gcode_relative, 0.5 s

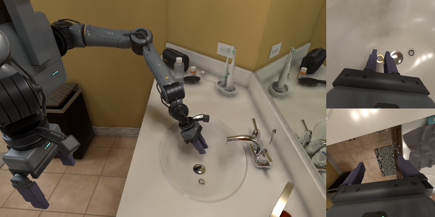R 355 -353 1141, 1 0 -100, 3 -100 0, 94. L 680 74 846, 55 -15 -82, -27 -96 0, 23. Base. Camera 646 -572 1515, -17 80 -58, 98 19 -3

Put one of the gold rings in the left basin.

T2 G91 G1 X-3.4 Y-8.9 Z-38.0 A0.0 B-0.1 C-0.7 S33.4
